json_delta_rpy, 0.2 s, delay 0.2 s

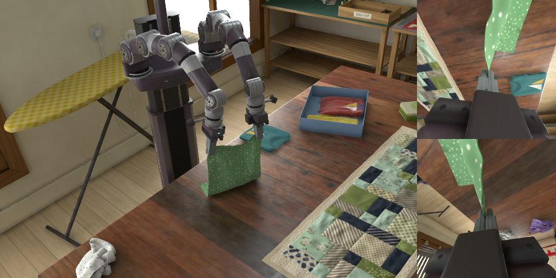R 584 -101 266, 0 -19 -98, 100 -5 0, 5. L 592 116 264, 1 6 -100, -100 5 -1, 2. Base. Camera 1784 -619 1214, -76 33 -56, 45 89 -9

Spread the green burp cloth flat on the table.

{"right": {"position": {"x": -3.3, "y": -0.3, "z": -0.2}, "grip": 0.00}, "left": {"position": {"x": -3.4, "y": -0.5, "z": -0.8}, "grip": 0.00}, "base": {"forward": 3.1, "left": 0.0, "turn_left": 0.0}}
